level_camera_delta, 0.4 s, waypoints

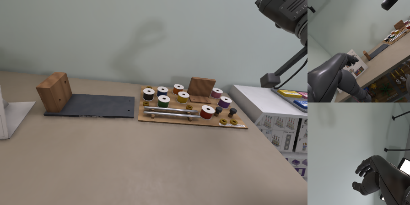R 293 -41 395, 51 -10 86, -80 -43 42, 23, tips 15 28 124, 21 66 125, 4 66 125, -12 67 122, -28 69 109. L -324 108 -179, 2 87 50, -3 50 -87, 96, tips 15 12 123, 21 -106 124, 4 -106 125, -13 -107 122, -28 -104 102. Base. Head -24 20. Camera 1175, 7 58 81, 99 -13 0

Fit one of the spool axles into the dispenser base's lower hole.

R430591530457484558499t500500500i500500500m500500500r500499500l500500500 L500500501 B500500500
